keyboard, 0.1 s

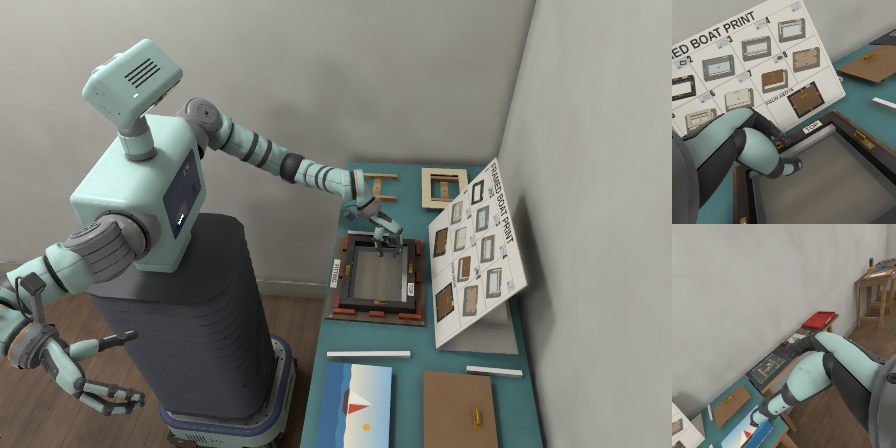R -306 585 326, 83 44 33, 34 7 -94, 81, tips 13 -10 103, 18 89 104, 3 90 105. L 95 922 819, -5 92 -38, -99 0 13, 12, tips 12 -22 105, 13 -57 105, 6 -36 62. Base. Camera 1017, -3 70 71, 100 4 0

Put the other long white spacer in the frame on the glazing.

R> f6 s4 L> x1
